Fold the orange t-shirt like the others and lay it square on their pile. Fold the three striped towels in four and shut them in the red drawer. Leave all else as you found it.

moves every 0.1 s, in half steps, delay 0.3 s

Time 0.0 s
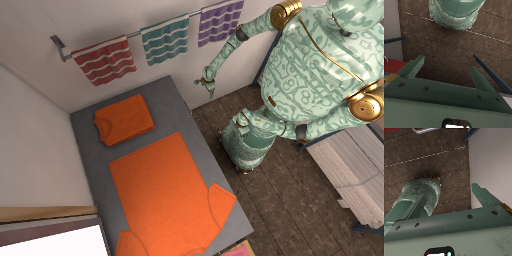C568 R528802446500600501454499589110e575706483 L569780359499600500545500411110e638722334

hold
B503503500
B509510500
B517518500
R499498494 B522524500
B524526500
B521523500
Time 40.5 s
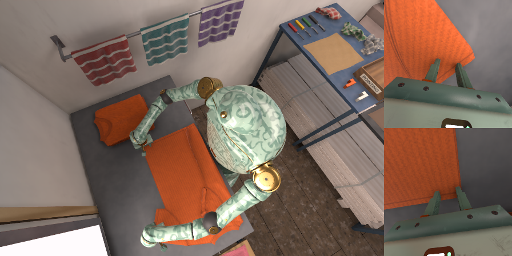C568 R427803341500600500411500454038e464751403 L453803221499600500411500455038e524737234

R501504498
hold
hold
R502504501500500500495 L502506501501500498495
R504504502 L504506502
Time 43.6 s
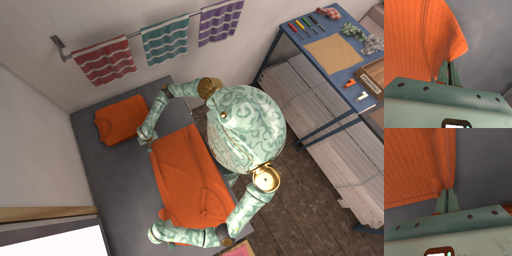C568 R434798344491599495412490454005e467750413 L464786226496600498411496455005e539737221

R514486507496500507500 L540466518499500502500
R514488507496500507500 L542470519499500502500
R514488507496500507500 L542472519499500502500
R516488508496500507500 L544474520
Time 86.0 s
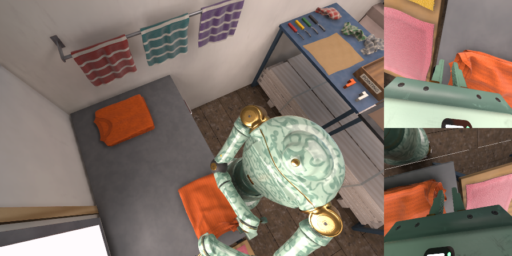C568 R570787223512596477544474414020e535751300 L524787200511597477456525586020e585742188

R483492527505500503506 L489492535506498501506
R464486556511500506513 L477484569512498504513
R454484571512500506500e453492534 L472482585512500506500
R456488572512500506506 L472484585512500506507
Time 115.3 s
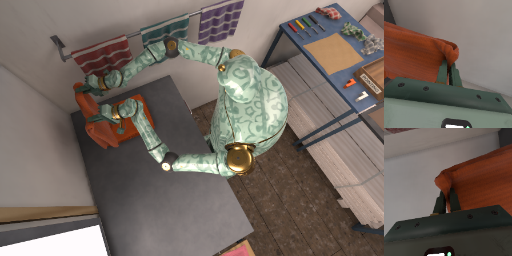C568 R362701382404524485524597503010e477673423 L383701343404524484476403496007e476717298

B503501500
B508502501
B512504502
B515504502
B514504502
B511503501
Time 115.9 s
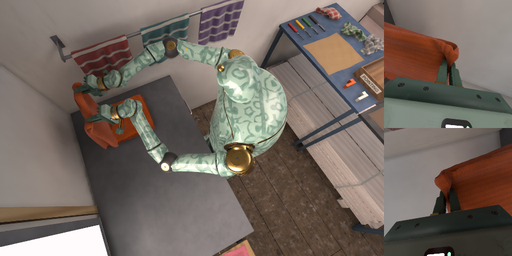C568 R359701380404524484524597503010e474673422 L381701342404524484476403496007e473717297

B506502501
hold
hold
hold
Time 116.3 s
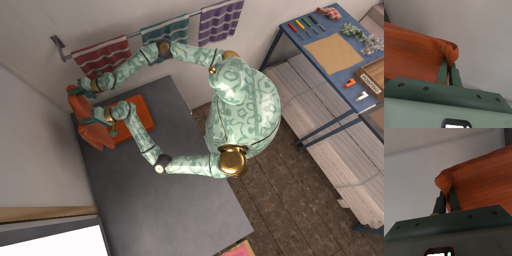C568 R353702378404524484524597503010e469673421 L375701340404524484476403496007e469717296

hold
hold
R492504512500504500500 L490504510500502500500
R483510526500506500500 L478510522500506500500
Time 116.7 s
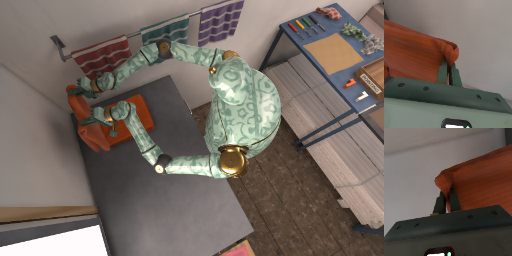C568 R354701378404524484524597503010e469673421 L376701340404524484476403496007e469717296

R477514532500506502500 L473514529500508500500
R477514532500508502500 L471514529500508502500
R479514530500508500500 L473512529500508502500
R479514530500508500500 L475514529500508500500
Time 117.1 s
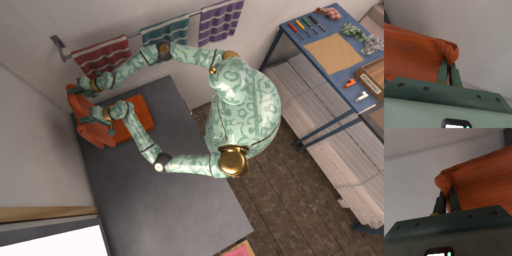C568 R351704382404524487524597503010e468676419 L372703344404524487476403497007e468714298

R479514532500508500500 L473512529500508500500
R479514530500508502500 L475512527500506500500
R488502518 L486506516500504500500
hold
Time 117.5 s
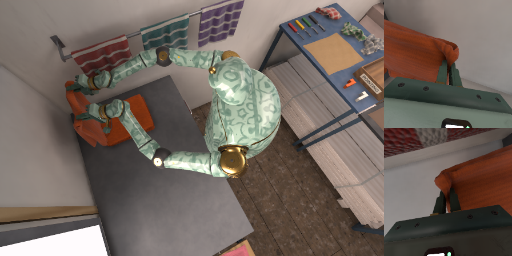C568 R346708389403524492524597501010e467681414 L365706350403524492476403498007e467710303

R502494500
L502498498
hold
hold
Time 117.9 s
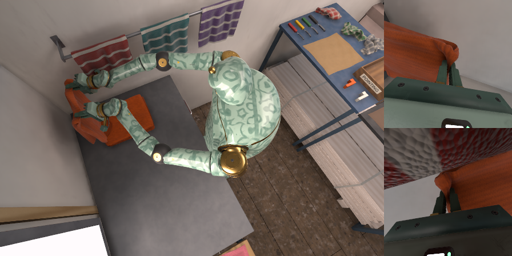C568 R344708392403524494524597501010e467683411 L363707352403524493476403498007e467708306

R502498502500500500500
hold
hold
hold
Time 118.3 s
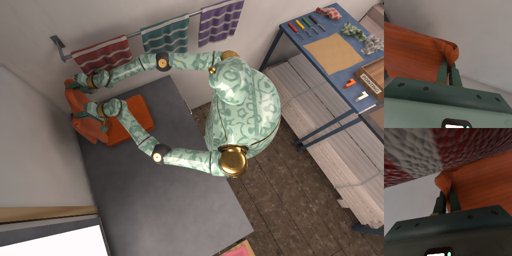C568 R344708392403524494524597501010e467683411 L363707352403524494476403498007e467708306

R500498500
hold
hold
R502498500
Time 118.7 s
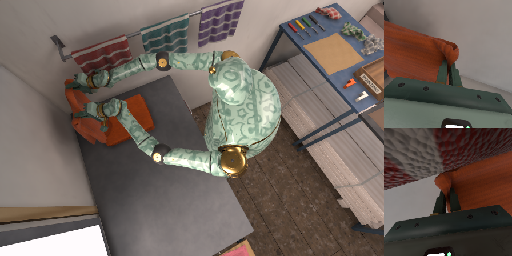C568 R344708392403524494524597501010e467683411 L363707352403524494476403498007e467708306

hold
hold
hold
hold
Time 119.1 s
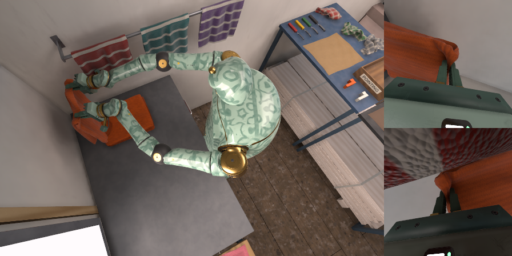C568 R344708392403524494524597501010e467683410 L363707352403524494476403498007e467708306

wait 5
R502516500 L502516500500500502500
R502532502 L502534500
R500540502500500502500 L504540500498500502500
R502534502 L504534502
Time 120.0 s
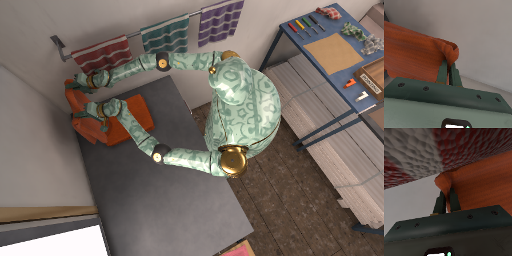C568 R344709392403524494524597501010e467683411 L363708352403524494476403498007e467709306

R504532502 L506532502500502502500
R506528502 L508528502
R510526504500500498500 L512526502500500500500
R518524508500498496500 L518524508500498496500
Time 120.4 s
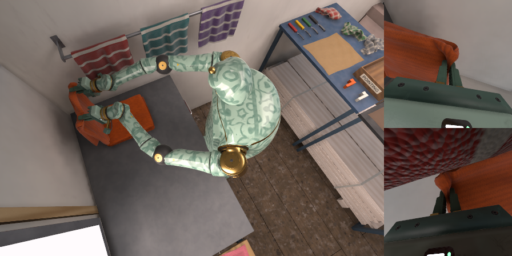C568 R344718392403523494523597501010e467689411 L363717352403523494477403499007e469713305

R526520515500498494500 L526522513500496494500
R532518517500498494500 L532518515500498494500
R532520515502498494500 L532520513500498494500
R528520511502498494500 L528522511500496494500
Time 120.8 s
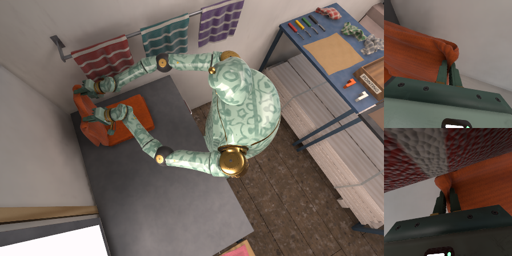C568 R347723394404526493526597502010e467688418 L367723354404525493475403498007e470717306

R526524511500496494500 L526524511500496494500
R524524513500496494500 L526522513500498496500e506514504
R526526513 L526524511502498496500e506514502
R526524511500498496500 L526524509502496496500
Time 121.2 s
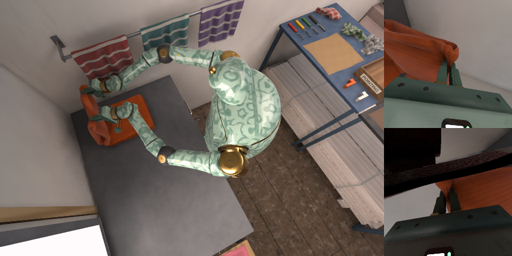C568 R354728396405530491530595503010e468686427 L373728356405530491470405498007e472721307

R524524511500498494500 L526524511500496494500
R524526513502498494500 L526526511500496494500
R524526511502496494500 L526526511500498496500
R526526511 L526524511500498496500
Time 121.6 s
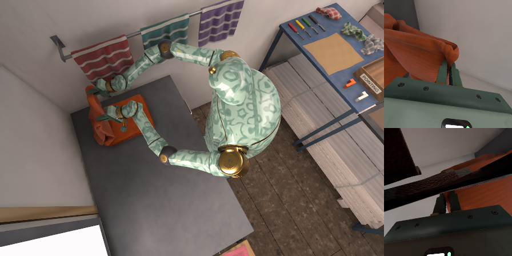C568 R359734399406533489533594504010e470686434 L378733359406533489467406496007e474725309

R524524513500498496500 L524522511500498496500
R524524511500498496500 L524524511500498496500
R524526511500498494500 L526524511502498496500
R526526511500498494500 L526524511502498494500
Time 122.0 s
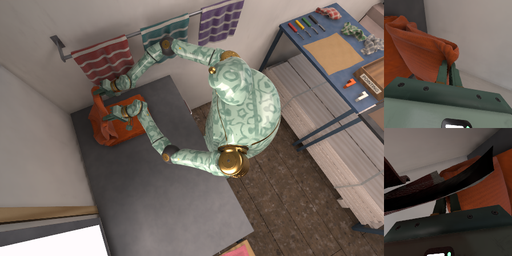C568 R364739401408536487536593505010e472687439 L383739362408536487464407496007e477728310

R526524511 L524524511500498496500
R524524511502498496500 L526526511500498496500
R524524511502498496500 L526524509500496496500
R522522510500498496500 L524522509502498496500
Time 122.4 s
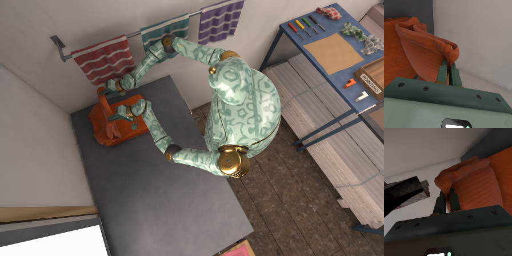C568 R369745404409540486539592506010e474688444 L388744364409539486461408494007e480732312

R514514508 L514514506
R506506502500500498500 L506504502500500498500
R502500500
hold
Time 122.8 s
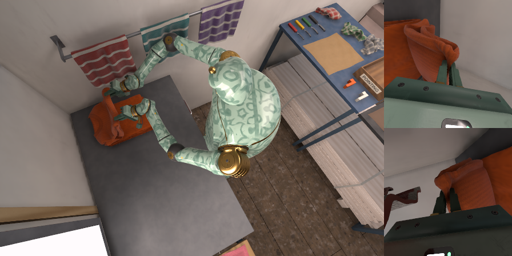C568 R374750406411542485541591507010e475689447 L393749366410542485459409493007e482734314

hold
hold
hold
hold
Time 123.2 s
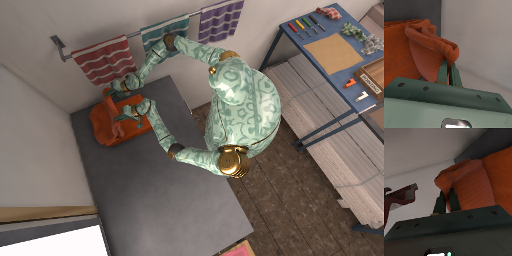C568 R374750406411542485542591507010e475689447 L393749366411542485458409493007e482734314

hold
hold
hold
hold
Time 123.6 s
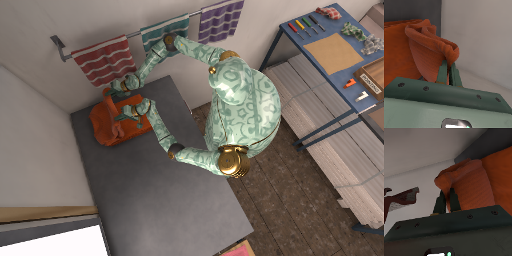C568 R374750406411542485542591507010e475689447 L393749366411542485458409493007e482734314

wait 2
R500498496 L500500496 B500500499
R496498488500498500500 L500500490500498500500 B500500496
R494498480500496500500 L500498482500496500500 B499500493
R491500472500496500500 L499498474500494500500 B499500489
R491498462500494500500 L499498466500494500500 B499499486
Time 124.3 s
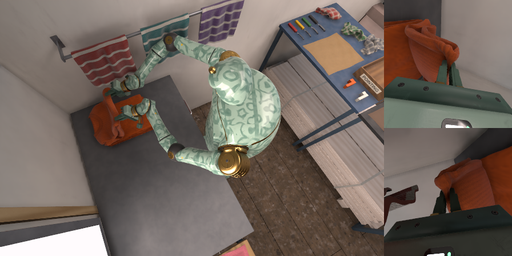C568 R374750406411542485542591507010e475689447 L393749366411542485458409493007e482735314

R488498454500494500500 L496498460500494500500 B499499483
R485498451500492500500 L494498454500492500500e495506472 B499499482
R484498447500492500500 L495498450500492500500e496506470 B499500480
R483498443500492500500 L496498448498492502500e500510470 B498500478
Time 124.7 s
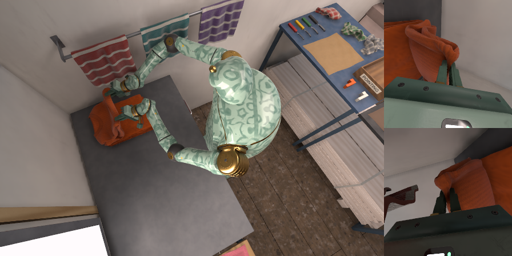C568 R373750406411543484542591508010e477690445 L393749366411542485458409493007e481736314

R482498441500492500500 L495500448498490500500e501512472 B498499477
R485498441500492500500 L496498448500490500500e499510474 B498499478
R485498446500492500500 L494498452500492500500 B499499479
R484498448500492500500 L495500452500492500500 B499500481
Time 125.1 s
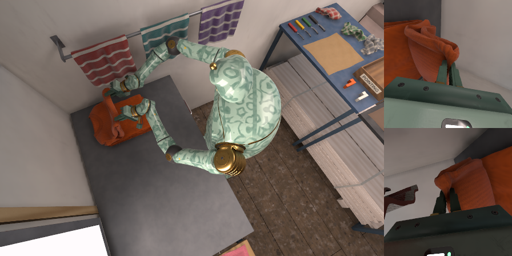C568 R373750406411543484542590508010e480691441 L393749366410542485459409493007e478738313

R486500454500494500500 L497500458500492500500 B499500483
R489498461500494500500 L498498464500494500500 B498500485
R492496469 L497498474500494500500 B499499488
R496498478500496500500 L498498480 B499499491
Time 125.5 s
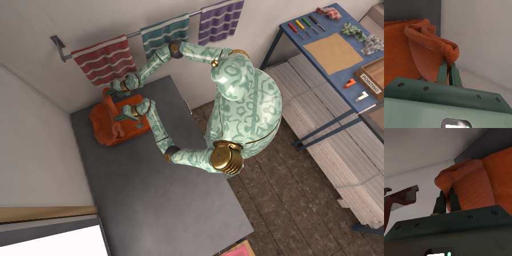C568 R373750406411543484542590508010e482693436 L393749366411542485458409493007e477740312

R496500489 L499500488 B500500494
R499500494 L501500494
hold
hold
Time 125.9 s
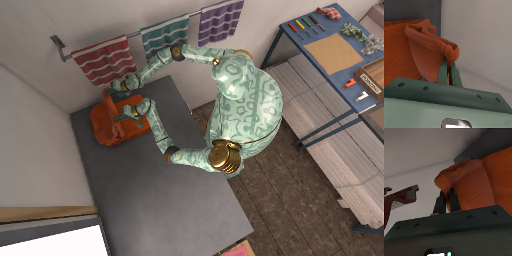C568 R374750406411543484542590508010e484693435 L393749366411542485458409493007e476741312

L502498502
hold
hold
hold
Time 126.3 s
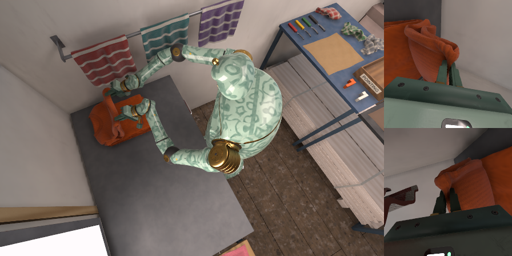C568 R374750406411543485542590508010e484693434 L393749366411542485458409493007e476741312

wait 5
R511508504500498498500 L511508504500498498500
R520518508 L520518508
R525524511501498496500 L525524511501496496500
R525524511501498496500 L525524511501496496500
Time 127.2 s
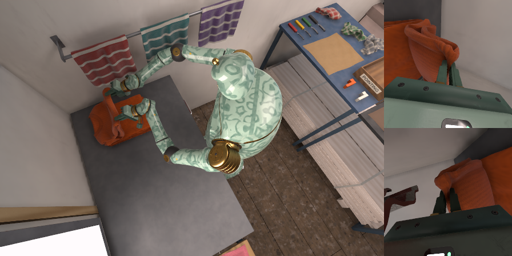C568 R374751406411543484543590508010e484693435 L393750366411543485458410493007e477742313

R525524511501496496500 L525524511501496496500
R525524511 L525522511
R523522511499496496500 L525522511501496496500
R523522509501496496500 L525524511501496496500
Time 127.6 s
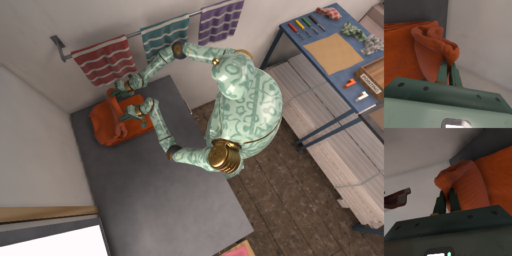C568 R379756409413546483545589509010e486695441 L398756369413545483456411491007e480744315

R525524511501498496500 L525522511501496496500
R525524511501498496500 L525522511
R523524511 L525522511501496496500
R523524509501496496500 L525524509501496496500
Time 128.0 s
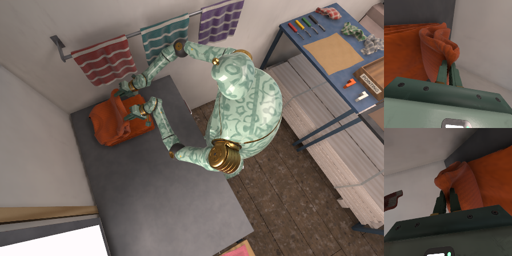C568 R384761411414548481547588511010e488697445 L403761371414548481453412489007e484746318

R523524511 L525524511501496496500
R525524511501496496500 L525524511501496496500
R525522511 L525522511
R525522511499496496500 L525522511501498496500
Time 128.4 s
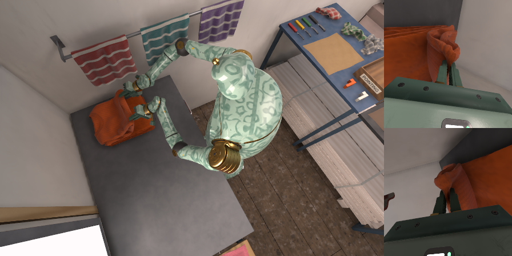C568 R389767413416550479549586512010e490699449 L409766374416550479451414487007e487748321

R523522511501496496500 L525522509501496496500
R523524511501496496500 L523522509501496496500
R525524511501496496500 L525524511
R525522511 L525524511502496498500
